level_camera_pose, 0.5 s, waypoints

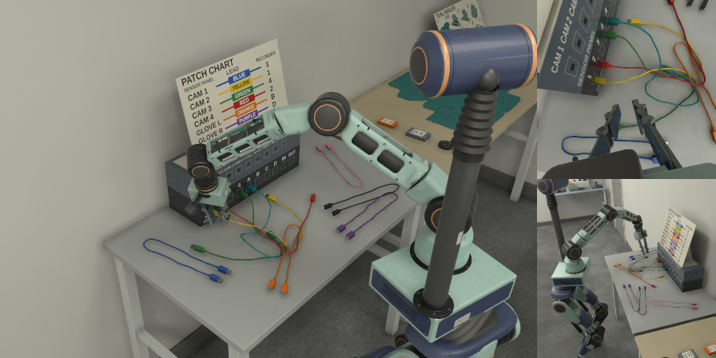R -141 1051 1325, 10 93 34, 96 0 -29, 28. Base. Camera 1149, 0 57 82, 100 0 0
R465763581510593534596500471028 B500500500

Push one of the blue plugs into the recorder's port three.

R465765572530593521558499419028
